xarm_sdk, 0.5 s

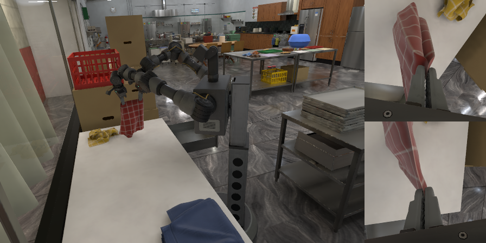R 617 -145 1101, 30 -12 -95, 72 -62 31, 2. L 704 -44 1101, 11 -33 -94, 72 -62 31, 4. Base. Camera -148 1330 1604, 27 -88 -40, -96 -27 -5
right.set_servo_cartesian([616.9, -144.6, 1101.0, 161.8, -5.9, 51.1])
right.set_gripper_position(18)
left.set_servo_cartesian([704.2, -44.1, 1101.0, 161.8, 9.7, 46.2])
left.set_gripper_position(31)
base.move(0.0, 0.0, 0.0)

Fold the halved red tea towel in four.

right.set_servo_cartesian([616.6, -144.2, 1101.3, 161.8, -5.8, 51.2])
right.set_gripper_position(0)
left.set_servo_cartesian([704.2, -43.9, 1101.1, 161.8, 9.7, 46.2])
left.set_gripper_position(5)
